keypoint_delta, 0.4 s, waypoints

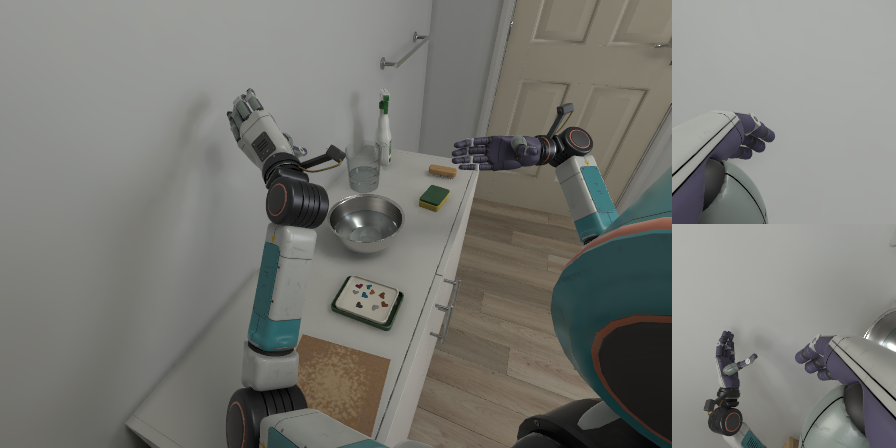R 290 354 635, -62 -29 -73, -78 21 59, 93, tips 15 -28 114, 21 119 108, 4 122 112, -13 122 109, -29 116 87. L -131 268 627, 1 27 96, 63 75 -21, 93, tips 15 23 116, 21 -116 111, 4 -118 115, -13 -119 111, -28 -113 89. Camera 688, -4 64 77, 100 7 0

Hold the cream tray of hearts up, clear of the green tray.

R481523502549450519526457478t500499499i500500500m500500501r500501499l500500500 L500516512501533472554513510t500500500i500500500m500500500r500500500l500500500
